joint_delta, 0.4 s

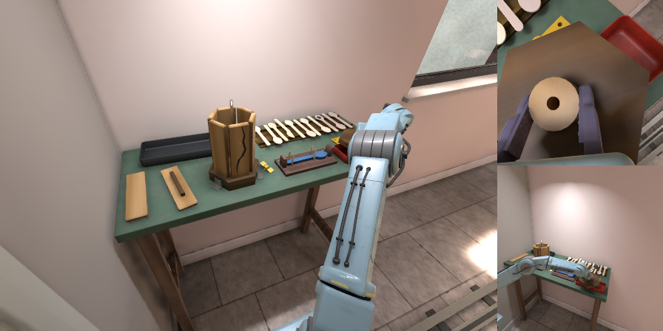R joints 43 55 -20 52 38 45 121, 600 -593 1121, 60 -36 -71, -52 -85 -1, 47. Torso joints 592. Base. Head -21 38. Camera 21 154 1593, 74 -28 -61, -35 -94 0

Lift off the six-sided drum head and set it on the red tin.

R503507512517518474487491 B500500500 E501500
